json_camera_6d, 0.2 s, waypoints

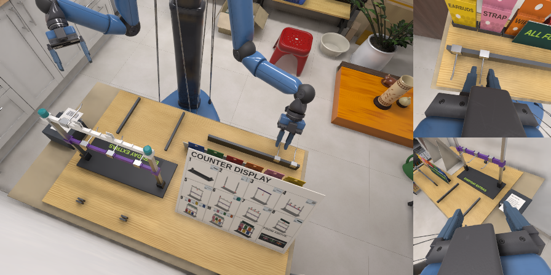R -496 -281 865, 35 92 16, -89 38 -26, 94. L 314 30 959, -24 87 43, -94 -32 12, 26. Base. Camera 1763, 5 -48 -88
{"right": {"position": [-0.496, -0.281, 0.865], "rotation": [0.303, 0.048, -0.952, -0.886, 0.383, -0.262], "gripper": 0.094}, "left": {"position": [0.314, 0.030, 0.959], "rotation": [-0.243, 0.379, -0.893, -0.940, -0.319, 0.121], "gripper": 0.026}, "base": [0.000, 0.000, 0.000]}

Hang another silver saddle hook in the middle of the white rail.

{"right": {"position": [-0.496, -0.281, 0.865], "rotation": [0.303, 0.048, -0.952, -0.886, 0.383, -0.262], "gripper": 0.094}, "left": {"position": [0.313, 0.037, 0.963], "rotation": [-0.243, 0.380, -0.893, -0.940, -0.319, 0.121], "gripper": 0.026}, "base": [0.000, 0.000, 0.000]}
